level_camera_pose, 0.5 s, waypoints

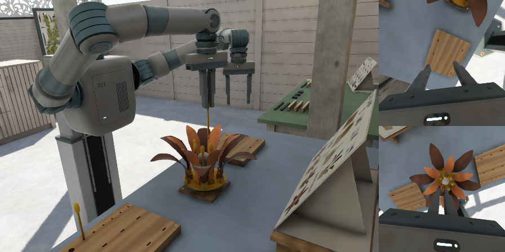R 48 260 913, -1 100 0, -90 -1 -43, 12. L 194 332 1190, 0 100 0, -100 0 7, 73. Base. Camera 578, -2 34 94, 100 5 0
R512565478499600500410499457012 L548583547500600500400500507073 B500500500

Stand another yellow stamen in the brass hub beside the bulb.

R514590479500600500410500456000
